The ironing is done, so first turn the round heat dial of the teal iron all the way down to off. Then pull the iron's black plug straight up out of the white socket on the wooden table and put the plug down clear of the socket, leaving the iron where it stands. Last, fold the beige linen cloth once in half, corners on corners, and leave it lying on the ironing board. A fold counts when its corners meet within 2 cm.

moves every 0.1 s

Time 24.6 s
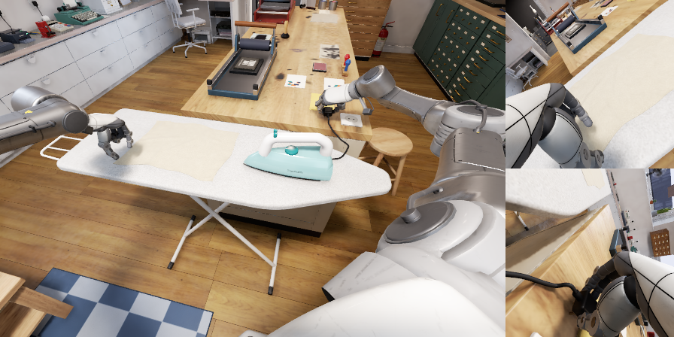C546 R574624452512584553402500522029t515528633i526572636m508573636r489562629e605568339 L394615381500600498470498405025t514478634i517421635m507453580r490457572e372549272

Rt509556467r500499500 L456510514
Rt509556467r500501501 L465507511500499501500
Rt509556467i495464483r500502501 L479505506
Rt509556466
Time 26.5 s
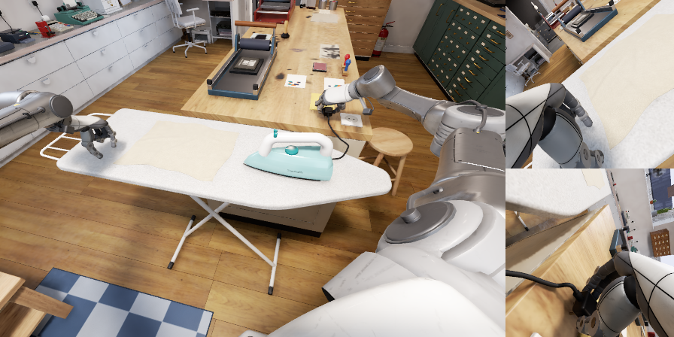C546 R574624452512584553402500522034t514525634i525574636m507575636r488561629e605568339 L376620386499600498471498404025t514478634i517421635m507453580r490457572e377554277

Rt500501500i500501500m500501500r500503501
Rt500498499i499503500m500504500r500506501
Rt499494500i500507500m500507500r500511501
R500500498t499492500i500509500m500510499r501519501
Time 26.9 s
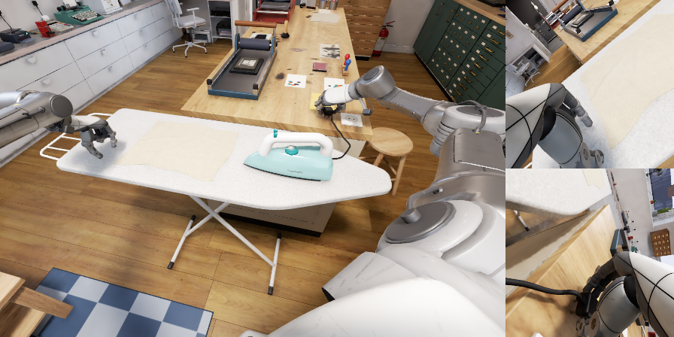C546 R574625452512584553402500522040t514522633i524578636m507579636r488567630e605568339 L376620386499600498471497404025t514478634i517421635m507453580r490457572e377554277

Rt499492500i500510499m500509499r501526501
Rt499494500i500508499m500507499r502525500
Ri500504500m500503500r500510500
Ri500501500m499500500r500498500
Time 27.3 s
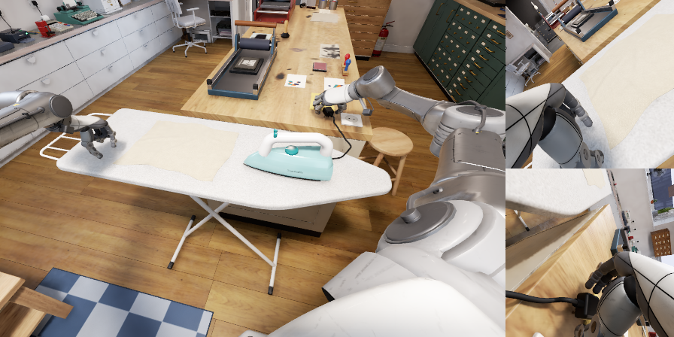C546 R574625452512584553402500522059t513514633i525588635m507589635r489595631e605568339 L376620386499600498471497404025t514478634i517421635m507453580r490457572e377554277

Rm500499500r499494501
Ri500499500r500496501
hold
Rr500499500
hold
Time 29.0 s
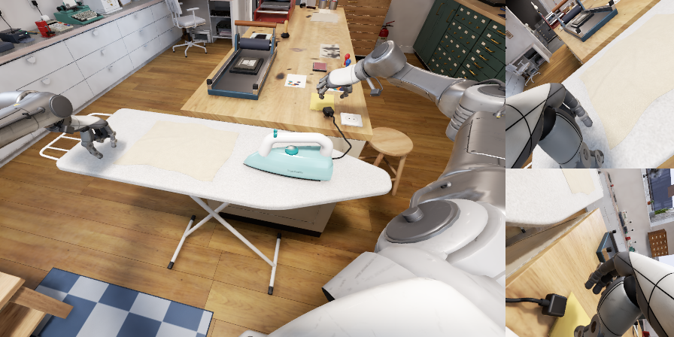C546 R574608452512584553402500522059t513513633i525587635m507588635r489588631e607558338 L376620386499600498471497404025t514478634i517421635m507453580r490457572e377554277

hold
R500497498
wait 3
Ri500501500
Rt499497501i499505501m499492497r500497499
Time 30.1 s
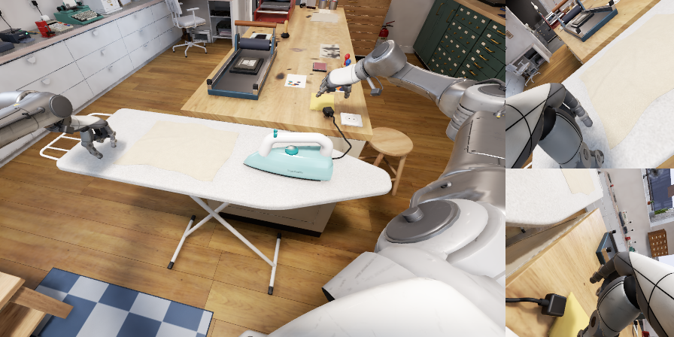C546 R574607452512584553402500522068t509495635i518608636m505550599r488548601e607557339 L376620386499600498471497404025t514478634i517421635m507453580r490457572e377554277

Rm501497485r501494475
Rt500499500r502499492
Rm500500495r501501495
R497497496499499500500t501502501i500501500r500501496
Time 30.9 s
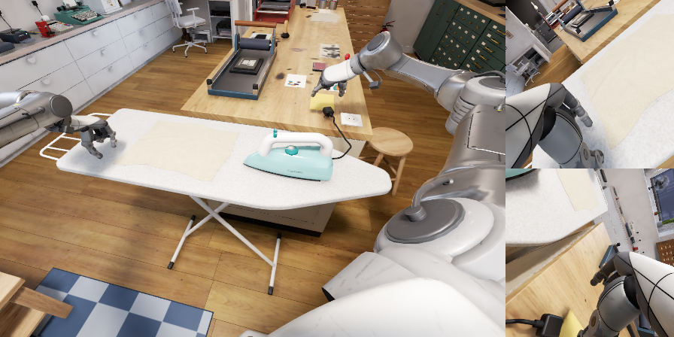C546 R567604448508587548401502513060t510498635i516602636m506547581r489543572e605554340 L376620386499600498471497404025t514478634i517421635m507453580r490457572e377554277

R448472468485480497500t501505499i500491500
R447472467484479497500t501507500i500490500
R446472467484478498500t502509500i500489500
R445473467483478498500t502510500i500489500
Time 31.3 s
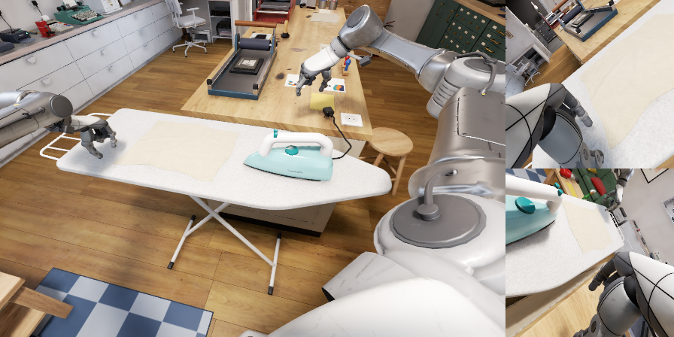C546 R543593433500596529402506480043t512508634i516587635m506547581r489543572e596549348 L376620386499600498471497404025t514478634i517421635m507453580r490457572e377554277

R445472467484479497500t502510500i500490500
R444473467484479497500t502510500i500490500
R444477465485479497500t502509500i500495500
R444484462488479497500t501508500i499495500
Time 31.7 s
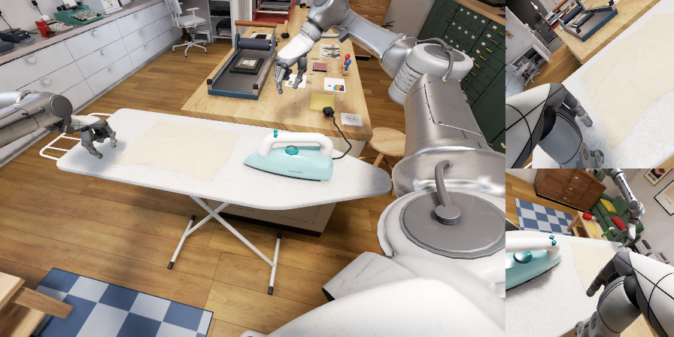C546 R524584421499599510411503455027t513519634i517576636m506547581r489543572e579547357 L376620386499600498471497404025t514478634i517421635m507453580r490457572e377554277

R446496459492480498500t501508500
R448508456496481499500t500507499i501489498m500500499r500500499
R449516454498482500500t500499500i500499500r501500500
R450518454499482501500t500500501i500501500
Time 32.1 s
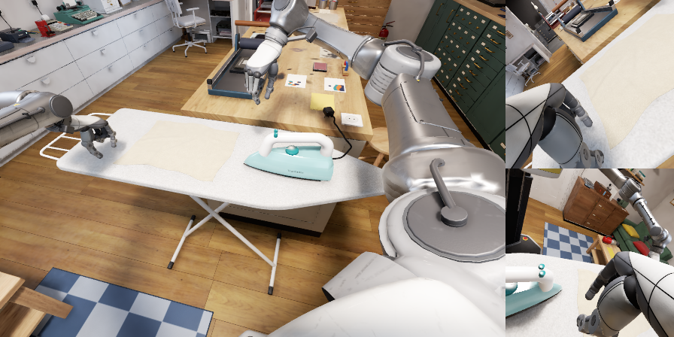C546 R503584404501600501427501432014t515528634i517569635m506547580r489543571e570549360 L377620386499600498471497404025t514478634i517421635m507453580r490457572e377554277

R450519454499482501500t500506499i500496499
R450519454499482501500t502525493i503477492m500500498r499500497
R450519454499482500500t500501500i499502500m500500501r499500500
R451519455499482500500
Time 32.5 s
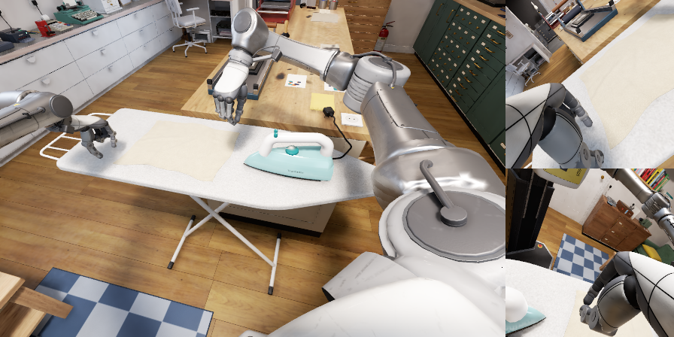C546 R480593384501600500449501414000t517541631i518558631m507547579r489543570e559555363 L377620386499600497471497404025t514478634i517421635m507453580r490457572e377554277

R452522455500483501500i498515504
R456527459500485501500
R469539470500489501500
R482547482499493500500
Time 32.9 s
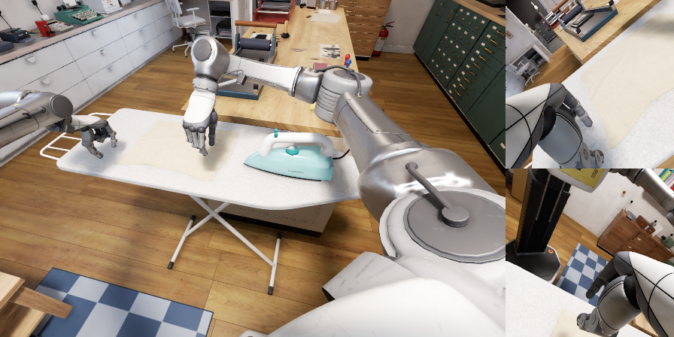C546 R463605369500600500468500405015t515529634i516572635m507547581r489543571e546562364 L377620386499600498471498404025t514478634i517421635m507453580r490457572e378554277

R494545493
R499533497
R501516499501500501500
hold
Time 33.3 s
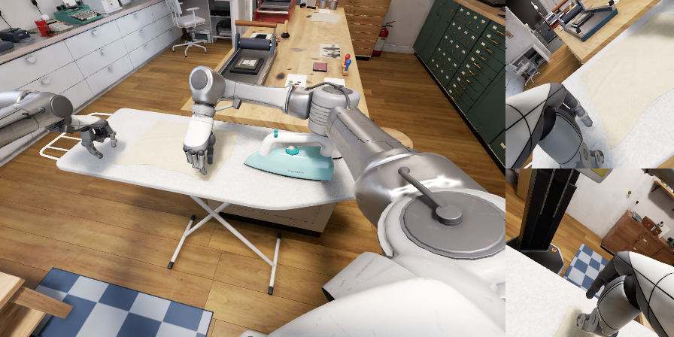C546 R462619367501600500471500404015t515529634i516572635m507547581r489543571e543570362 L377620386499600498471497404025t514478634i517421635m507453580r490457572e377554277

hold
R500499498
hold
hold
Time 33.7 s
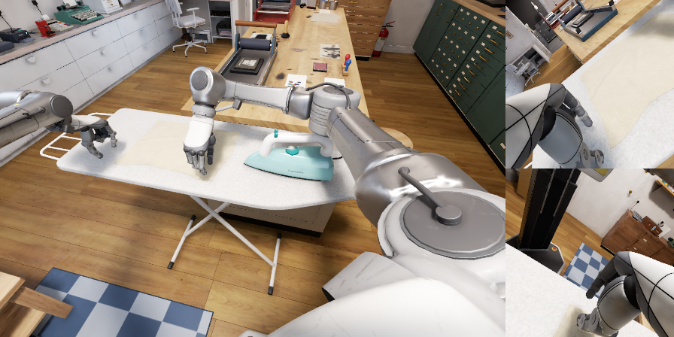C546 R462619367500600500471500404015t515529634i516572635m507547581r489543571e544570363 L377620386499600498471498404025t514478634i517421635m507453580r490457572e378554277

R500500499
hold
R501500499
hold
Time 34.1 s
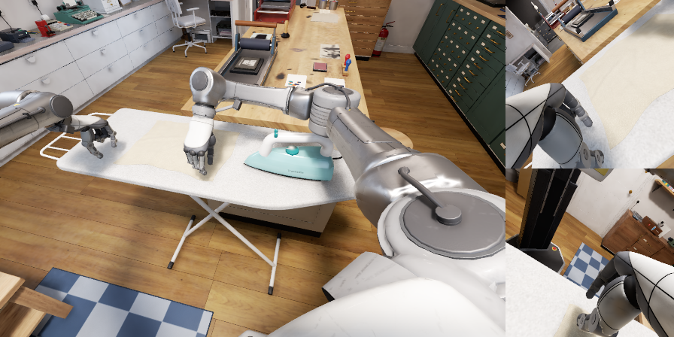C546 R462620367500600500471500404015t515529634i516572635m507547581r489543571e544570362 L377620386499600498471497404025t514478634i517421635m507453580r490457572e378554277

hold
R499509499 L507504502
R499518499 L514510506
R500521499 L518514508501500500500
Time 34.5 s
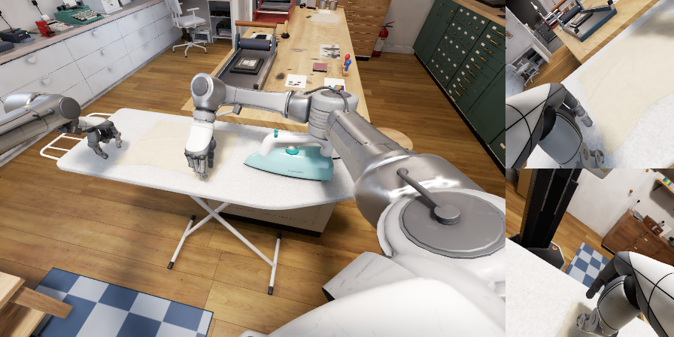C546 R462625367500600500471500404015t515529634i516572635m507547581r489543571e543572362 L380623388500600498471498404025t514478634i517421635m507453580r490457572e380556279

R500516499 L516514507
R500512498 L511512504
R500509498 L507511501
R500505499 L503509499e510506507
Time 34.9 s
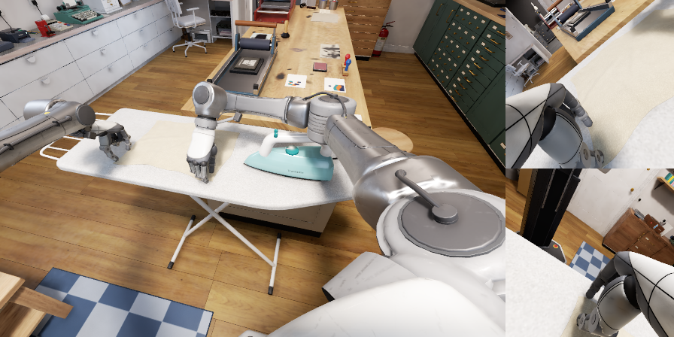C546 R462630367500600500471500404015t515529634i516572635m507547581r489543571e543574361 L384627390499600498471498404025t514478634i517421635m507453580r490457572e383559281

L502508498
L500504498
hold
L500501497
hold
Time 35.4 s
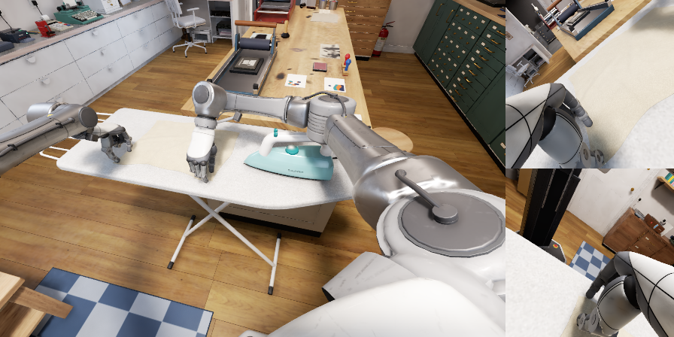C546 R461629368500600500471500404015t515529634i517572635m507547581r489543571e542574362 L384629391499600499471499404025t514478634i517421635m507453580r490457572e384560282

Rt500502500i499499500 Lt500498500i499501500
Rt501505500i500496500 L500500498t501495500i500504500
R500501500i500495500 L501500499
R501502501t501505500i501495500 L501500500t501496500i500504500
R501502502t501506500i501495500 L501500500t501497500i500504500
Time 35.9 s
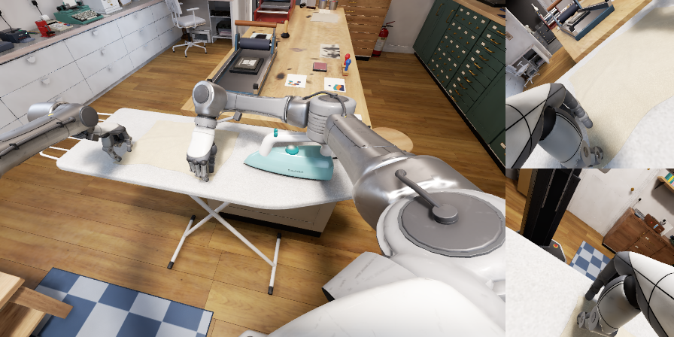C546 R461629368500600500471500404010t515531634i517569636m507547581r489543571e542574362 L384629392500600499471499404018t515473634i516424635m507453580r490457572e385560283

R501502502i501494500 L501500500t501497500i500504500
R501502502t501505500i500494500 L501500501t501497500i500504500
R501502502t501506500i500494500 L501500501t501497500i500505500
R502502503t501506500i500493500 L501500501t501497500i500504500
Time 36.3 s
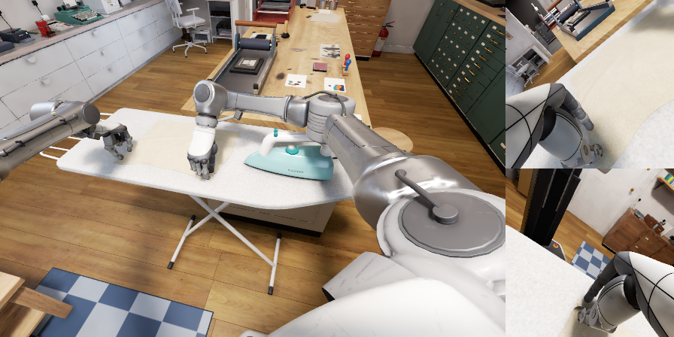C546 R462629369500600500471500404003t516536635i517564636m507547581r489543571e542574362 L385629393500600499471499404012t515469634i517429635m507453580r490457572e387560285

R502503503t501506499i501492499 L501500501t500497500i500504500
R502503503t501506499i502490498 L502500501t500497500i500504500
Rt501505500i502490498 L502500501t500497500i500504500
R501502502 L502500501t500497500i500504500
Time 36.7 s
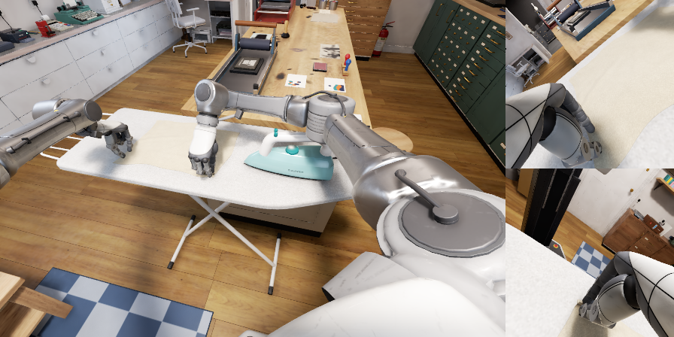C546 R462629370500600500471500404000t517543634i518559636m507547581r489543571e542574362 L385629394500600499471498404006t516466634i517434635m507453580r490457572e390561287

Rt501504500i501493498 L502500501t500497500i500504500
Rt501505500i500496499 L502500500t500497500i500503500
Rt501506500 L501500499t500497500i500503500
R501501499t501509497i502487496m500500498r500500499 L501500499t500496501i500503501
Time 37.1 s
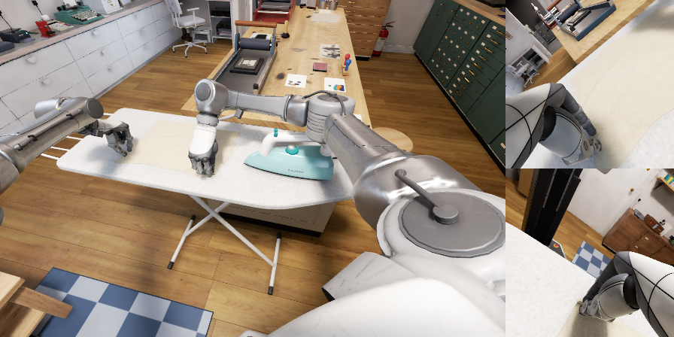C546 R462629371500600500471500404000t518545636i517560637m507547581r489543571e542574362 L385629396500600499471498404000t516463634i517440635m507453580r490457572e393561288

R501501499t502518493i504477492m500500496r500500497 Li500503501
R501500499t503524489i505471488 L501499497t501495500i501504500
R501497500t503525489m500500497r500500497 L501496497t502492499i501505499
R500493501t503525489m500500497r500500497 L501492497
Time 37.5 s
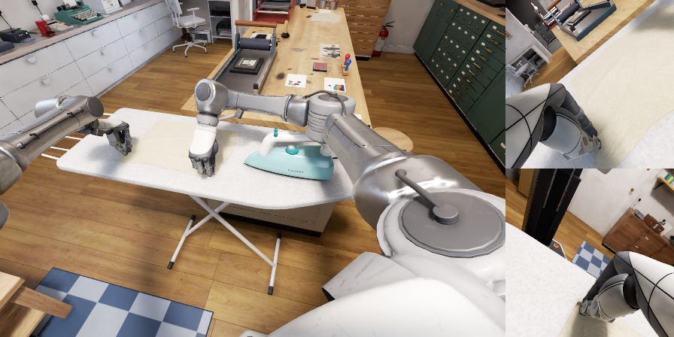C546 R462629371500600500471500404000t517544635i517558636m507547576r489543568e542573362 L385629396500600498471498404000t517458635i518444636m507453580r490457572e394561289

R500486499t503525489m500500497r500500497 L501485496t501494500i500504499
R500481496t503525490m500500497r500501497 L501480494t501494500
R499479494t503525490m500500497r500501497 L500477492i500501499
R499481494t503525490m500500497r500501497 L500480492t502488496i502511497m500500499r500500498
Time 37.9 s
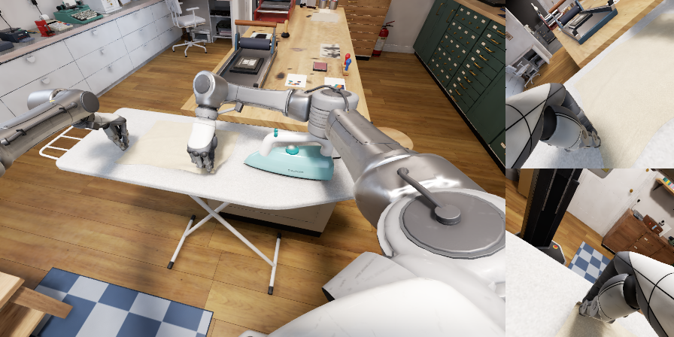C546 R462622370500600500471500404000t517544635i518558636m507547573r489544564e543570362 L386622395499600498471498404000t517456636i518443636m507453580r490457572e389557286

R499487496t503525490m500500497r500501497 L499487494t501495498i501505499
Rt503525490m500500497 Lt501491496i502511497m500500498r500500498
Rt503525490m500501498r500501498 Lt501490496i502511496m500500497r500499497
Rt503525490m500501498r500501499 Lt501491497i501510497m500500497r500500497
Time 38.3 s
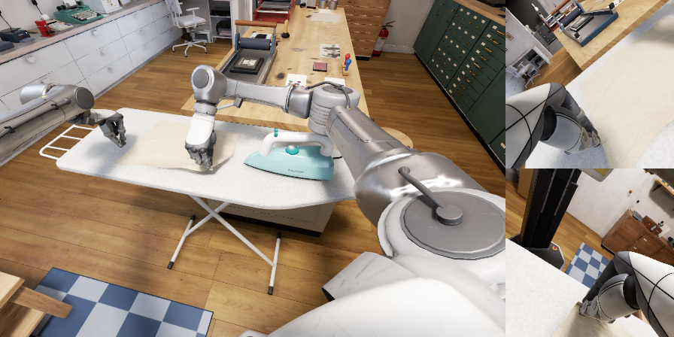C546 R462619369500600500471500404000t517544635i518558636m507547569r489545561e543569362 L385619394499600498471498404000t517455635i518444636m507452578r490456569e387555285

Rt503525490m500501499r500501499 L501498497t501494498i500506498m500500497r500500497
Rt503525490 Lt501496498i500503499m500500497r500499497
Rt503525490 L501498496t501497498i501503499m500500499r500499500
Rt503525490 L501498495t501496498m500500501
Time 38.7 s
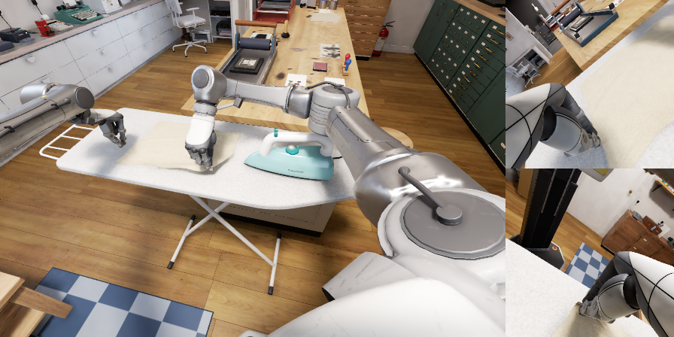C546 R462619369500600500471500404000t517544635i518558636m507548568r489546560e543569362 L385619394499600498471498404000t517456635i518443636m507452574r490455565e387555285

Rt503525490 Lt501495498i501505498
Rt503525490 Lm500501500
Rt503525490 Lm500500499r500500499
Rt503525490
Rt503525490 L501500497t500498499i500501500
